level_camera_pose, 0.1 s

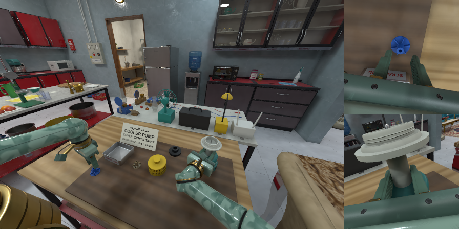R 188 435 421, 65 6 76, 76 0 -65, 33. L -381 466 376, 1 100 1, -87 1 49, 38. Base. Head 35 28. Camera 529, 0 47 88, 100 0 0
R547609355565506576576500435033 L405617344501600501413501549038 B500500500 E500500

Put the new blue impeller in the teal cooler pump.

R547610355565507576576500435023 E500501
